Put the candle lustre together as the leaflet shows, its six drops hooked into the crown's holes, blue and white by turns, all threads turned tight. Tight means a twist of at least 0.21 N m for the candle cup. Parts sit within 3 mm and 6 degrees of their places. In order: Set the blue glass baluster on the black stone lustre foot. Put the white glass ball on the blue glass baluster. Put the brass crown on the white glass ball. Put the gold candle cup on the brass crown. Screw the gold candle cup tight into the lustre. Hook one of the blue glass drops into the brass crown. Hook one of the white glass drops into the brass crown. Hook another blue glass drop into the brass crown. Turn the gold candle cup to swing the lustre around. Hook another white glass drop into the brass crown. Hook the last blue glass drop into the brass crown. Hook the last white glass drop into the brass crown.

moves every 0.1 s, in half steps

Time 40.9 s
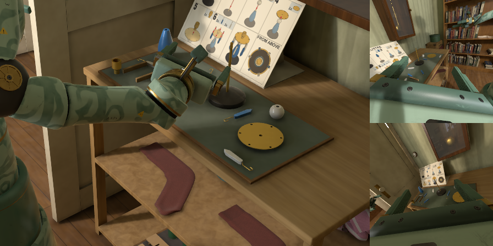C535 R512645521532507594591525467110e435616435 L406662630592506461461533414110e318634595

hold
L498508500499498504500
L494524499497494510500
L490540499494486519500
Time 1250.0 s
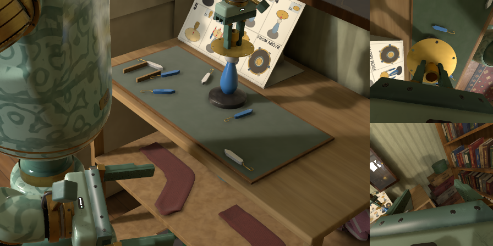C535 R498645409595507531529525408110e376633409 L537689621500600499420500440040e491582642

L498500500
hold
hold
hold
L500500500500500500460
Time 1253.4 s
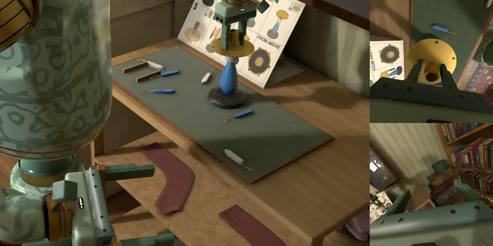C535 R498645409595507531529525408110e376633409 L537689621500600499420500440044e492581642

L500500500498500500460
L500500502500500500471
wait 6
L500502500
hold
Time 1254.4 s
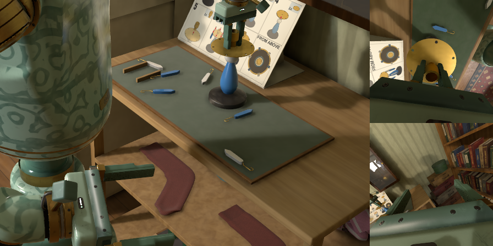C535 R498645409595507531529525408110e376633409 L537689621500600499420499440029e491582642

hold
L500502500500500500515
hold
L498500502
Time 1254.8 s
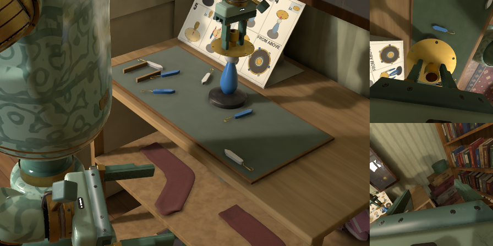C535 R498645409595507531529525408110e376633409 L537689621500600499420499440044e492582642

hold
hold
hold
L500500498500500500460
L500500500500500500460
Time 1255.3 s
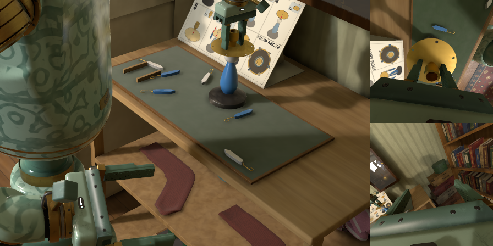C535 R498645409595507531529525408110e376633409 L537689622500600499420500440039e491582642

L500500500500500500461
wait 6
L500502500
hold
hold
L500502500500500500515
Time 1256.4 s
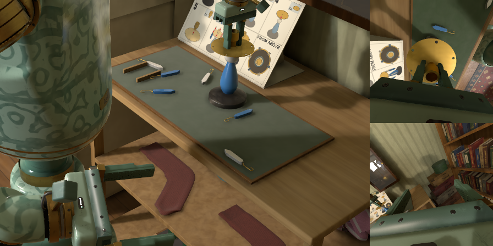C535 R498645409595507531529525408110e376633409 L537689621500600499420499440029e491582642

hold
L500500500
hold
L500500500500500500460
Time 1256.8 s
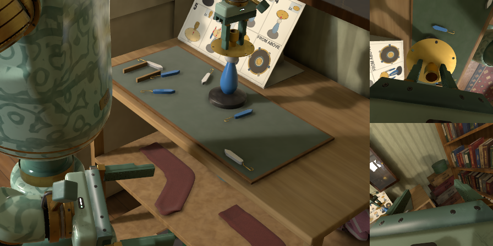C535 R498645409595507531529525408110e376633409 L537689621500600499420499440042e491581642

L500500500500500500460
L500500500500500500471
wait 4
L500502500
hold
hold
L500502500500500500515
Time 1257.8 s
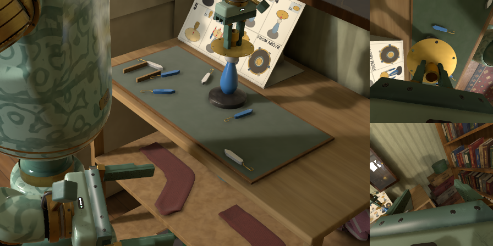C535 R498645409595507531529525408110e376633409 L537689621500600499420500440029e492581642

hold
L500500500
hold
hold
L498500500500500500460
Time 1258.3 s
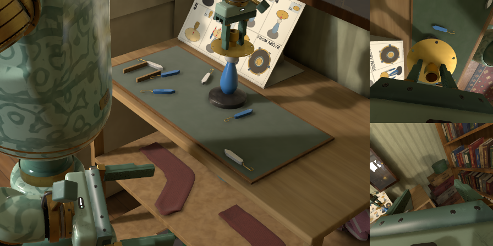C535 R498645409595507531529525408110e376633409 L537689621500600499420500440039e492581642

L498500500500500500460
L500500500500500500471
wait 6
L498502502
hold
hold
L500502500500500500515
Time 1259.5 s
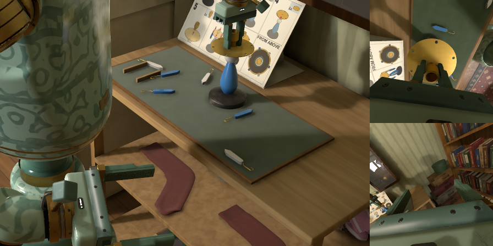C535 R498645409595507531529525408110e376633409 L537689621500600499420500440030e492581642

hold
L498500500
hold
L500500502500500500460
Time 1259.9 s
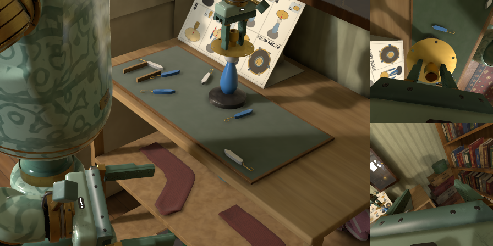C535 R498645409595507531529525408110e376633409 L537689621500600499420500440039e492581642

L500500502500500500460
L500500500500500500471
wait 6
L500502500
hold
hold
L500502500500500500515
hold
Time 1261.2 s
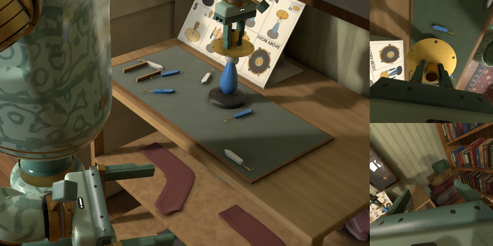C535 R498645409595507531529525408110e376633409 L537689621500600499420500440043e492581642

hold
L500500500
L500500500498500500460
L500500500498500500460
L498500500500500498461
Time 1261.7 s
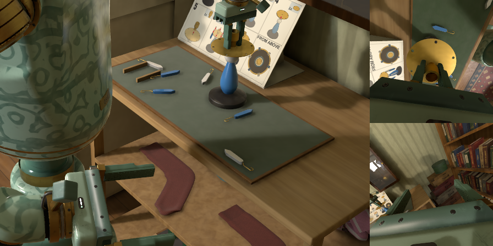C535 R498645409595507531529525408110e376633409 L537689621500600499420499440029e491582642

hold
L500500500500500500500
hold
hold
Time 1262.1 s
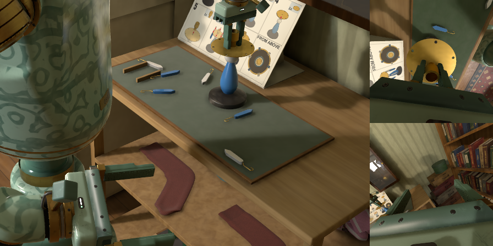C535 R498645409595507531529525408110e376633409 L537689621500600499420500440029e491581642

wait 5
L498502500
hold
hold
L498502500500500500515
hold
L500500502
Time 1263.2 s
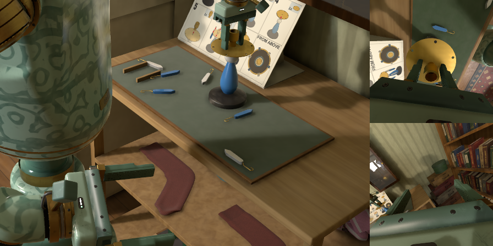C535 R498645409595507531529525408110e376633409 L537689621500600499420500440044e491581642

L500500502
hold
L500500500500500500460
L500500500500500500460
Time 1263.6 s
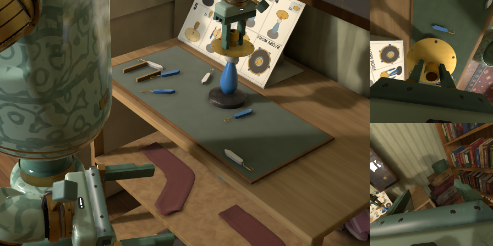C535 R498645409595507531529525408110e376633409 L537689622500600499420500440029e491581642

L500500500500500500461
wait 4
L500502500
hold
hold
L500502500500500500515
hold
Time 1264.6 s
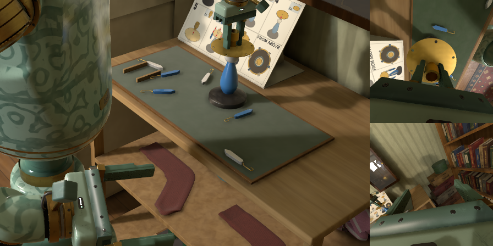C535 R498645409595507531529525408110e376633409 L537689621500600499420500440043e491581642

L500500500
hold
L500500500500500500460
L500500500500500500460
L500500500500500500461
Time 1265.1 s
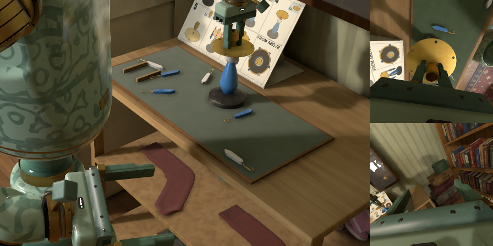C535 R498645409595507531529525408110e376633409 L537689621500600499420500440029e492581642

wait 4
L500502500
hold
hold
L500502500500500500515
L500500500
hold
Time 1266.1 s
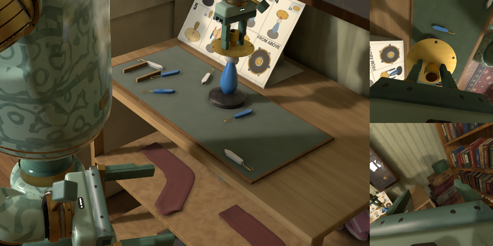C535 R498645409595507531529525408110e376633409 L537689621500600499420500440044e492581642

hold
L498500500500500500460
L498500500500500500460
L500500500500500500464
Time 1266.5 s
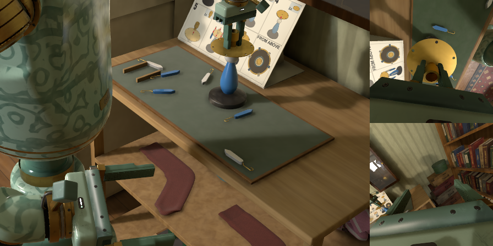C535 R498645409595507531529525408110e376633409 L537689621500600499420500440029e492581642

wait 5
L500502500
hold
hold
L500502500500500500515
L500500500
hold
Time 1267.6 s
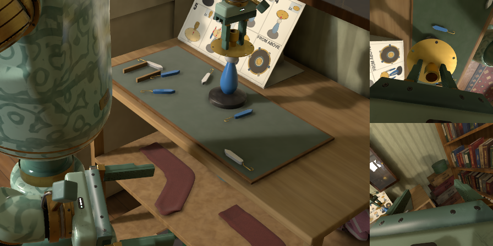C535 R498645409595507531529525408110e376633409 L537689621500600499420500440044e492581642

hold
L498500500500500500460
L498500500500500500460
L500500500498500500460
L500500500500500500490
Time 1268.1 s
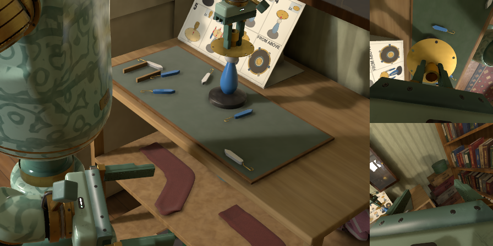C535 R498645409595507531529525408110e376633409 L537689621500600499420499440029e492581642

L500500500500500500490
L500500500500500500490
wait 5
L500502500
hold
hold
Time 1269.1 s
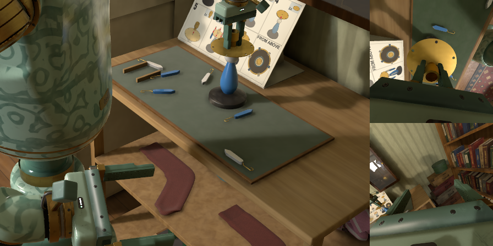C535 R498645409595507531529525408110e376633409 L537689621500600499420500440029e492581642

L500502500500500500515
hold
L500500500
hold
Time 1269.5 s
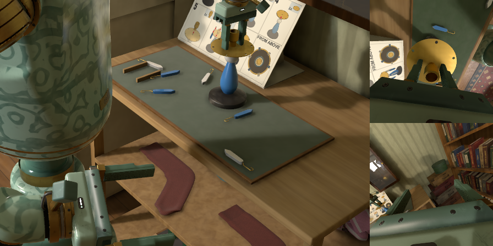C535 R498645409595507531529525408110e376633409 L537689621500600499420500440044e492581642

L498500500500500500460
L498500500500500500460
L500500500498500500460
L500500500498500500490
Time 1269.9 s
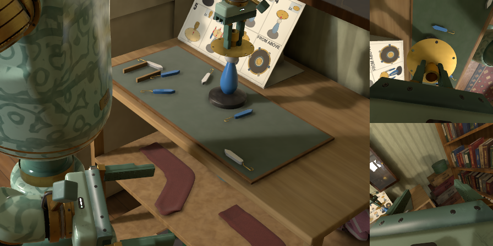C535 R498645409595507531529525408110e376633409 L537689621500600499420499440029e492581642

L500500500500500500490
L500500500500500500490
hold
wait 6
L500502500500500500515
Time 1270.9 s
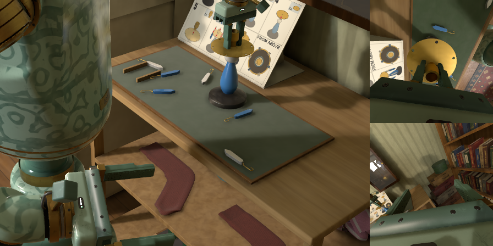C535 R498645409595507531529525408110e376633409 L537689621500600499420500440029e492581642

L500500500
hold
hold
hold
L498500500500500500460
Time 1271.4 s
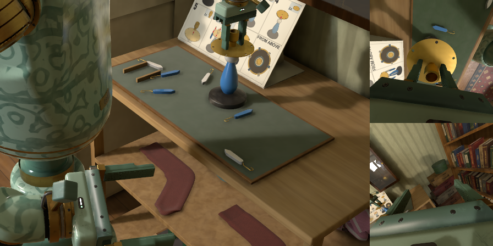C535 R498645409595507531529525408110e376633409 L537689621500600499420500440044e492581642

L498500500500500500460
L500500500500500500460
L500500500500500500490
L500500500500500500490
L500500500500500500490
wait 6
L500502500
hold
hold
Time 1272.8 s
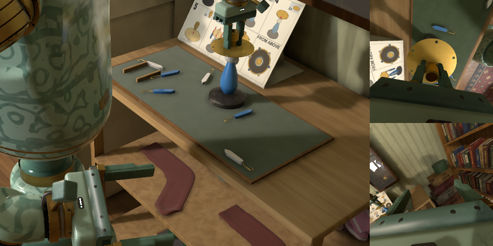C535 R498645409595507531529525408110e376633409 L537689621500600499420500440029e492581642

L500502500500500500515
hold
L500500500
hold
L500500500500500500460
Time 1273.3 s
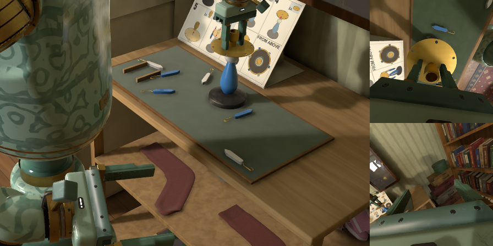C535 R498645409595507531529525408110e376633409 L537689621500600499420500440044e492581642

L498500500500500500460
L498500500500500500465
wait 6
L500502500500500500515
L500500500
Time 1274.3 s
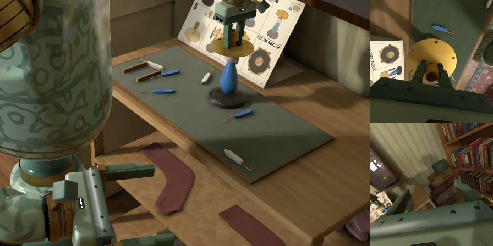C535 R498645409595507531529525408110e376633409 L537689621500600499420500440037e492581642

hold
L500500502
L500500502500500498460
L500500500500500498460
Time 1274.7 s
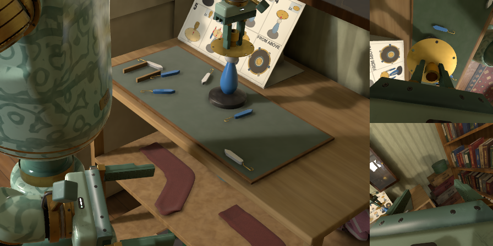C535 R498645409595507531529525408110e376633409 L537689621501600499420500440029e492581642

L500500500498500500467
L500500500e497508504
L500500500500500500500e497508504
Le498504502
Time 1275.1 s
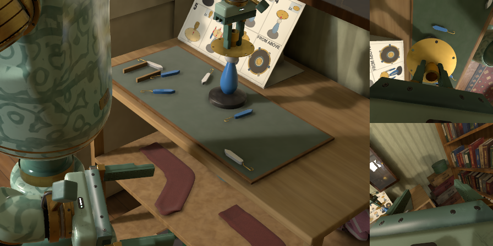C535 R498645409595507531529525408110e376632409 L537689621500600499420500440029e491582643

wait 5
L500502500
hold
hold
L500502500500500500515
L500500500
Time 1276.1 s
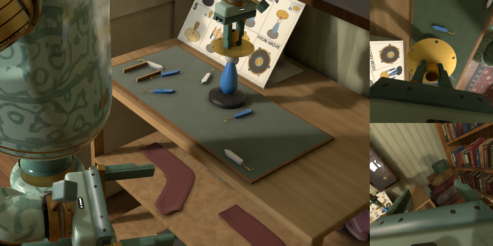C535 R498645409595507531529525408110e376632409 L537689621500600499420500440031e491582643

hold
hold
L500500500500500500460
L500500500500500500460
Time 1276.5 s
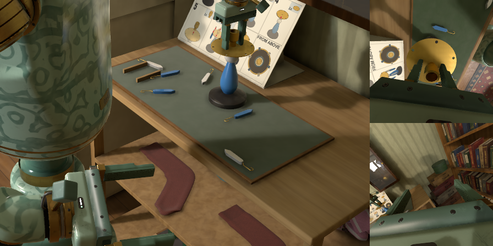C535 R498645409595507531529525408110e376632409 L537689621500600499420500440029e491582643

L500500500500500500460
L500500500500500500490
L500500500500500500490
L500500500500500500490
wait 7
L500500500500500500515
hold
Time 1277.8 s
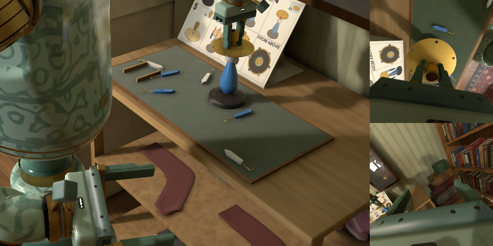C535 R498645409595507531529525408110e376632409 L537689621500600499420500440043e491582643

hold
hold
L498500500500500500460
L498500500500500500460
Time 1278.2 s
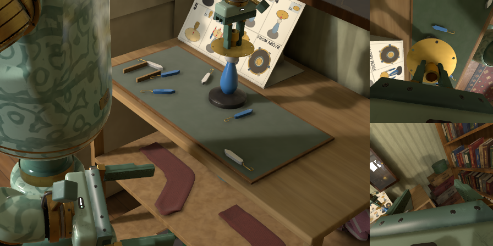C535 R498645409595507531529525408110e376632409 L537689621500600499420500440029e491582642

L500500500500500500471
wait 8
L500500500500500500515
hold
hold
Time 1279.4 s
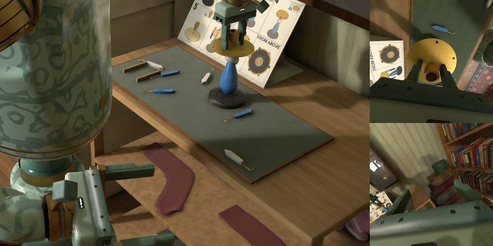C535 R498645409595507531529525408110e376632409 L537689621500600499420500440044e491582642

hold
L500500500500500500460
L500500500500500500460
L498500500500500500471
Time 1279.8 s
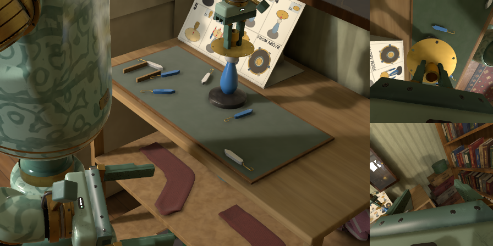C535 R498645409595507531529525408110e376632409 L537689621500600499420500440029e491582642

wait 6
L500502500
hold
hold
hold
L498502500500500500515
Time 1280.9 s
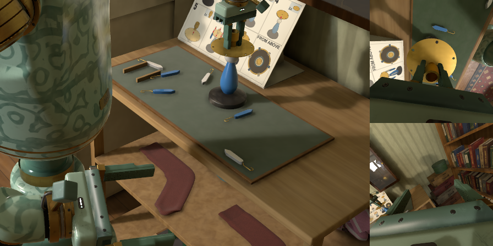C535 R498645409595507531529525408110e376632409 L537689621500600499420500440029e491582642

L498500500
hold
hold
L500500502500500500460
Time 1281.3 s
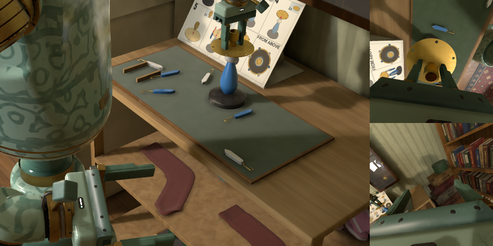C535 R498645409595507531529525408110e376632409 L537689621500600499420500440044e491582642

L500500502500500500460
L500500500498500500471
hold
hold
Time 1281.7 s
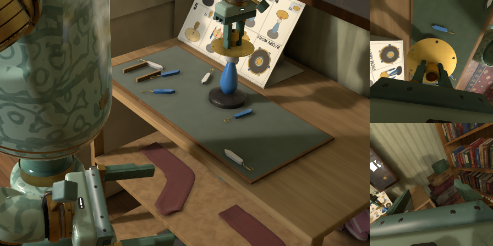C535 R498645409595507531529525408110e376632409 L537689622500600499420499440029e491582643

L500500500500500500500
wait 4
L500502500
hold
hold
L500502500500500500515
L500500500
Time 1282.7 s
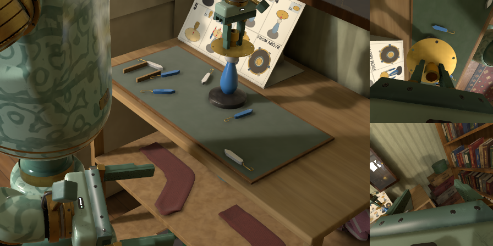C535 R498645409595507531529525408110e376632409 L537689621500600499420500440043e491582642

hold
hold
L500500500500500500460
L500500500500500500460
L500500500500500500460
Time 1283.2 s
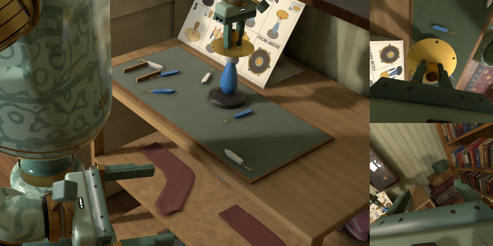C535 R498645409595507531529525408110e376632409 L537689621500600499420500440029e491582642

L500500500500500500490
L500500500500500500490
L500500500500500500490
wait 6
L500502500
hold
hold
L500502500500500500515
hold
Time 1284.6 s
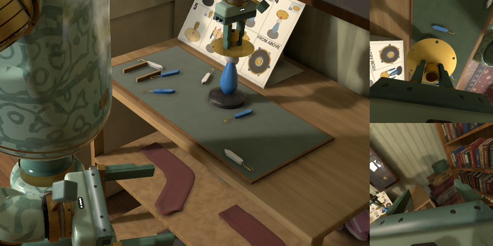C535 R498645409595507531529525408110e376632409 L537689621500600499420500440044e491582642

L498500500
hold
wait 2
L500500500500500500460
L500500500500500500460
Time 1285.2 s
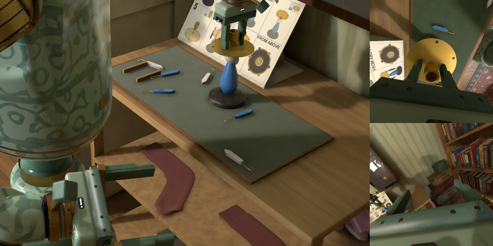C535 R498645409595507531529525408110e376632409 L537689621500600499420500440039e491582642

L500500500500500500461
hold
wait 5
L500500500500500500515
hold
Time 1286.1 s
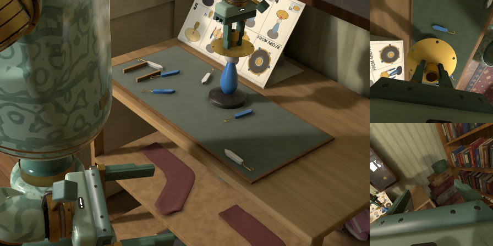C535 R498645409595507531529525408110e376632409 L537689621500600499420500440043e491582642

hold
hold
L500500500500500500460
L500500500500500500460
L500500500500500500460
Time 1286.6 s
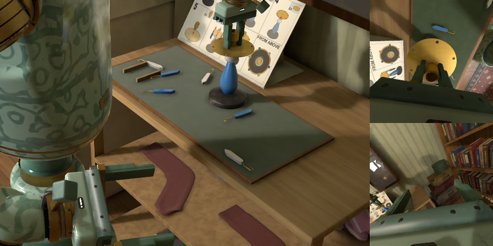C535 R498645409595507531529525408110e376632409 L537689621500600499420500440029e491582642

L498500500498500500490
L498500500498500500490
L498500500500500500490
hold
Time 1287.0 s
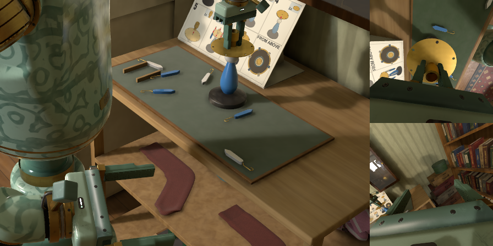C535 R498645409595507531529525408110e376632409 L537689621500600499420500440029e491582642

hold
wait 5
L500500500500500500515
hold
hold
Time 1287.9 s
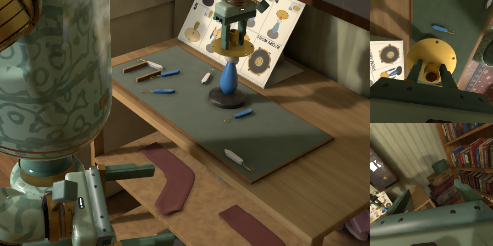C535 R498645409595507531529525408110e376632409 L537689621500600499420500440044e491582642

hold
L500500502500500500460
L500500502500500500460
L498500500500500500461
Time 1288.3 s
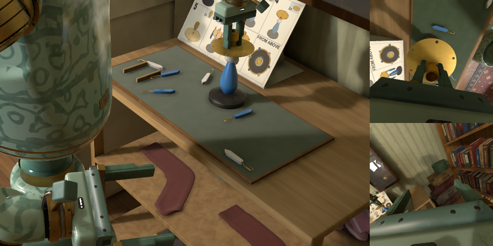C535 R498645409595507531529525408110e376632409 L537689621500600499420500440029e491582642

L500500500
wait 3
L500502500
hold
hold
L500502500500500500515
